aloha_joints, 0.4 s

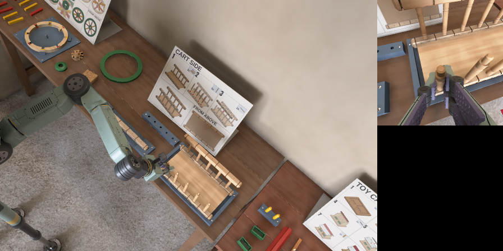R joints 12 104 88 104 119 89 -91, 584 -515 71, 62 -29 -73, -43 -90 0, 10. Torso joints 541. Base. Camera 128 -698 1213, 50 17 -85, 56 -81 17
[0.202, 1.820, 1.529, 1.823, 2.072, 1.562, -1.594, 0.08, 0.541, 0.000, 0.000, 0.000]

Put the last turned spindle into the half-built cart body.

[0.202, 1.811, 1.539, 1.825, 2.081, 1.558, -1.600, 0.00, 0.541, 0.000, 0.000, 0.000]
